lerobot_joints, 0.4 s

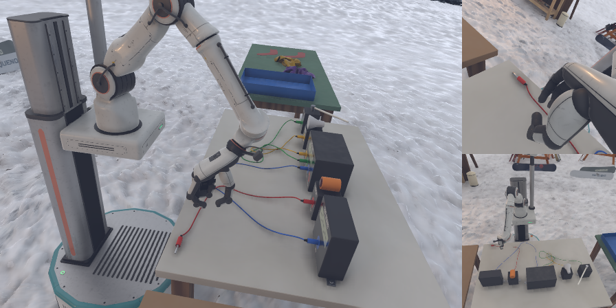R joints 16 37 105 -51 79 146, 465 -249 74, 8 -17 -98, -95 -30 -3, 12, tips 25 43 154, 25 91 157, 9 62 105, -14 57 94, -31 55 84. Torso joints 541. Base. Camera 567 -986 716, -6 86 -51, 99 12 8
{"j1.pos": 16.2, "j2.pos": 36.9, "j3.pos": 105.4, "j4.pos": -51.3, "j5.pos": 79.4, "j6.pos": 145.6, "grip.pos": 9, "thumb_x.pos": 24.8, "thumb_y.pos": 42.6, "thumb_z.pos": 154.2, "index_x.pos": 24.8, "index_y.pos": 90.7, "index_z.pos": 156.7, "middle_x.pos": 8.9, "middle_y.pos": 61.8, "middle_z.pos": 105.5, "ring_x.pos": -13.9, "ring_y.pos": 57.0, "ring_z.pos": 93.9, "little_x.pos": -30.5, "little_y.pos": 55.4, "little_z.pos": 84.4, "t1.pos": 541.4, "forward.pos": 0.0, "left.pos": 0.0, "turn_left.pos": 0.0}

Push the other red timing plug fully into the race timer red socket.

{"j1.pos": 25.6, "j2.pos": 39.7, "j3.pos": 105.5, "j4.pos": -48.2, "j5.pos": 79.9, "j6.pos": 150.4, "grip.pos": 9, "thumb_x.pos": 24.8, "thumb_y.pos": 42.7, "thumb_z.pos": 154.2, "index_x.pos": 24.8, "index_y.pos": 90.4, "index_z.pos": 156.5, "middle_x.pos": 8.7, "middle_y.pos": 62.3, "middle_z.pos": 105.5, "ring_x.pos": -13.9, "ring_y.pos": 57.0, "ring_z.pos": 94.0, "little_x.pos": -30.3, "little_y.pos": 55.6, "little_z.pos": 84.4, "t1.pos": 541.5, "forward.pos": 0.1, "left.pos": 0.0, "turn_left.pos": 0.0}
